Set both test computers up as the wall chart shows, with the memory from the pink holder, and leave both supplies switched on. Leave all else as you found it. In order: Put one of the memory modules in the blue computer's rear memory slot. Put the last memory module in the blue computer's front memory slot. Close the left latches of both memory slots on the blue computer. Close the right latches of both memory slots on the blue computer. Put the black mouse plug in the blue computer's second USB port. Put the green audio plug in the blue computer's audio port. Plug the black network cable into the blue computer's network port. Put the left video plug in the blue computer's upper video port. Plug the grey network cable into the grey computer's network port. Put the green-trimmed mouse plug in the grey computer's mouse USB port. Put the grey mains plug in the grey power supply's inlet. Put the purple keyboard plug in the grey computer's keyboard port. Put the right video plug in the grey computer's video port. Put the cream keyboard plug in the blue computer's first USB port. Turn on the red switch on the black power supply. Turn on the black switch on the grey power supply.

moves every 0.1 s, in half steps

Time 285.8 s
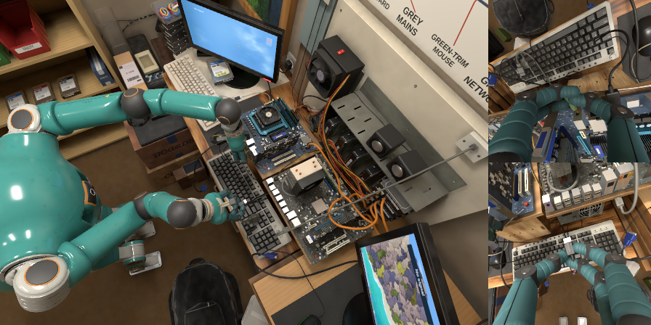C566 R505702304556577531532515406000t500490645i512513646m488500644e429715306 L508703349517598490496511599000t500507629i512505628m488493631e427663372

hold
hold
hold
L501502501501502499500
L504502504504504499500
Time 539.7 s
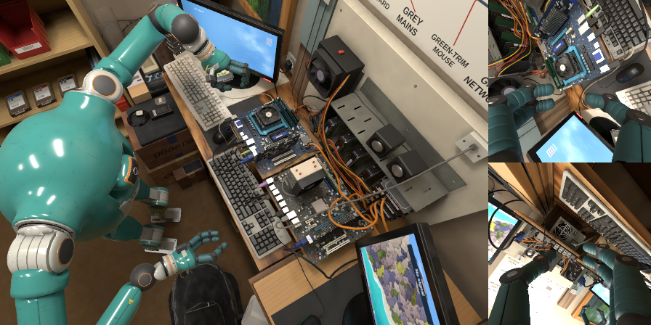C566 R491715276585529545448563558040t500471646i512528647m488528647e399693188 L502665391558581489420559513040t500529629i512472631m488472630e435654455

R500498494 L411536480519550515500
L416534483516550512500
L430530484512542511500
L447522488509530508500e473492508
L468514494505518506500e483494505
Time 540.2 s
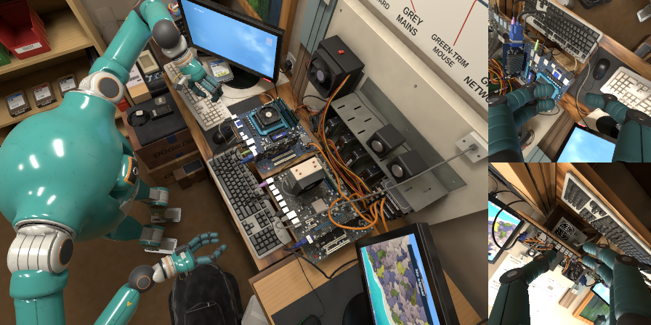C566 R491715275585528544449564558040t500471646i512528647m488528647e398694189 L482673387544588481427547550040t500529629i512472631m488472630e424651459

L487506498503508503500
hold
hold
hold
hold
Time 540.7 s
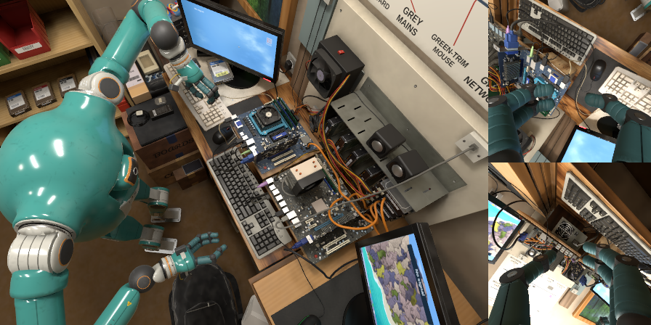C566 R491715275585528544449564558040t500471646i512528647m488528647e398695189 L479675386541589481430545555040t500529629i512472631m488472630e423651460

hold
hold
hold
hold
hold
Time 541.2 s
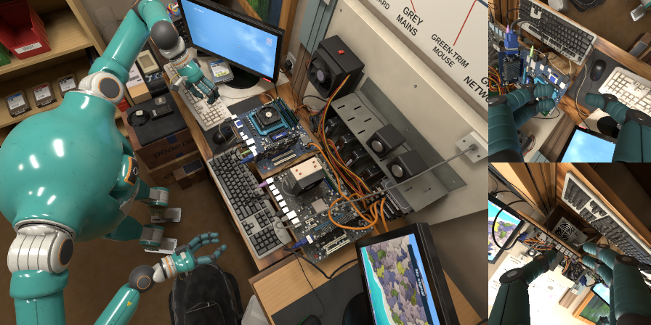C566 R491715275585528544449564558040t500471646i512528647m488528647e398695189 L479675386541589481429545555040t500529629i512472631m488472630e423651460

done
